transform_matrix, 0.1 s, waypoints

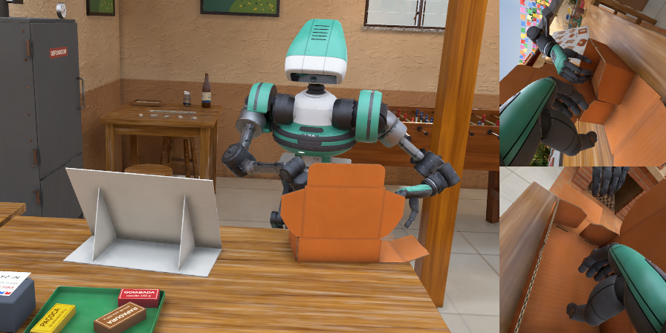R 511 118 842, 0 1 -100, -6 100 1, 51, tips 15 14 124, 21 80 125, 4 80 126, -12 80 121, -27 83 109. L 436 341 881, 58 -16 -80, -14 95 -29, 36, tips 15 -22 125, 21 -72 125, 4 -72 125, -13 -73 122, -27 -75 109. Base. Camera 2090 284 1461, -93 -24 -26, -26 96 4
right matrix: -0.998 -0.056 0.004 0.511 -0.056 0.998 0.012 0.118 -0.005 0.012 -1.000 0.842; gripper: 0.051; thumb: 0.015 0.014 0.124; index: 0.021 0.080 0.125; middle: 0.004 0.080 0.126; ring: -0.012 0.080 0.121; little: -0.027 0.083 0.109
left matrix: -0.801 -0.136 0.583 0.436 -0.280 0.946 -0.163 0.341 -0.530 -0.294 -0.796 0.881; gripper: 0.036; thumb: 0.015 -0.022 0.125; index: 0.021 -0.072 0.125; middle: 0.004 -0.072 0.125; ring: -0.013 -0.073 0.122; little: -0.027 -0.075 0.109
base: 0.000 0.000 0.000

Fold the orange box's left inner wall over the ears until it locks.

right matrix: -0.998 -0.057 0.013 0.511 -0.056 0.998 0.014 0.118 -0.014 0.013 -1.000 0.842; thumb: 0.015 0.013 0.124; ring: -0.012 0.081 0.122; little: -0.027 0.082 0.109
left matrix: -0.854 -0.154 0.498 0.426 -0.356 0.869 -0.343 0.380 -0.380 -0.470 -0.797 0.881; gripper: 0.033; thumb: 0.015 -0.023 0.124; index: 0.021 -0.071 0.125; ring: -0.013 -0.072 0.122; little: -0.027 -0.074 0.109
